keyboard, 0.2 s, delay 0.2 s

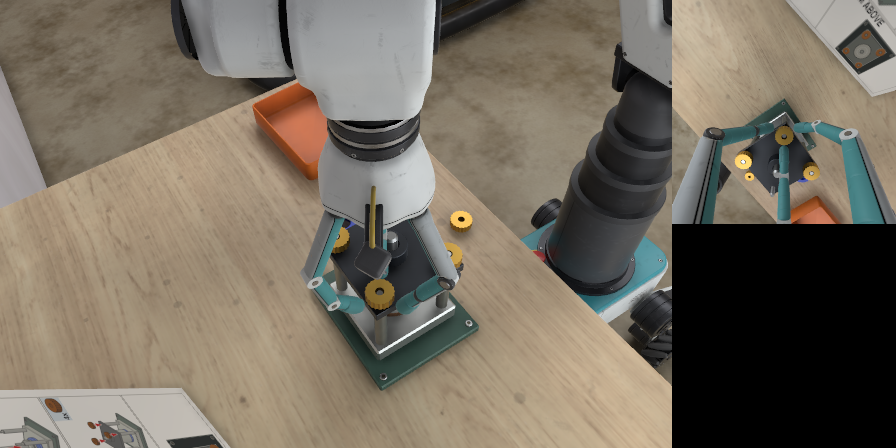R 6 465 280, 1 100 0, -84 1 55, 35, tips 0 -24 200, 20 12 199, -21 12 200. Camera 594, -6 79 61, 100 8 0

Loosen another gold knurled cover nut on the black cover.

> a1 e25
